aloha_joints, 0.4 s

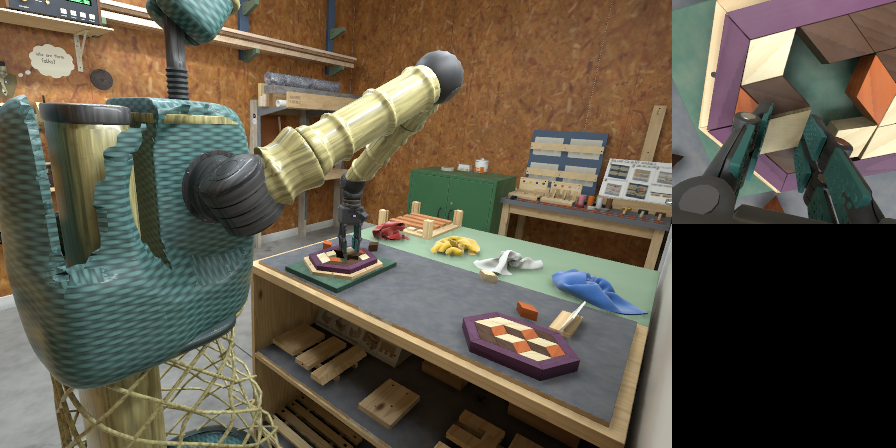R joints 123 17 45 114 -69 -50 13, 626 3 78, -1 -1 -100, -89 45 0, 34. Torso joints 595. Base. Camera -303 -841 508, 69 68 -27, 71 -70 4
[2.139, 0.296, 0.787, 1.993, -1.197, -0.873, 0.231, 0.30, 0.595, 0.000, 0.000, 0.000]

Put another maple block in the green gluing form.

[2.142, 0.292, 0.781, 2.000, -1.212, -0.858, 0.247, 0.44, 0.595, 0.000, 0.000, 0.000]
